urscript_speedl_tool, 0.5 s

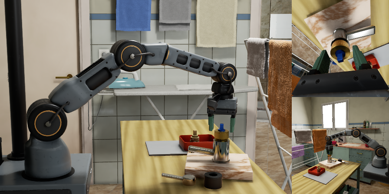R 260 341 1425, 0 100 0, -95 0 30, 60. Base. Camera 493, 0 16 99, 100 0 0

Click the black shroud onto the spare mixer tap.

speedl(in_tool([0.133, -0.001, -0.066, 0.00, 0.00, -0.47]), a=5)
rq_move(55)
set_base([0.000, 0.000, 0.000])
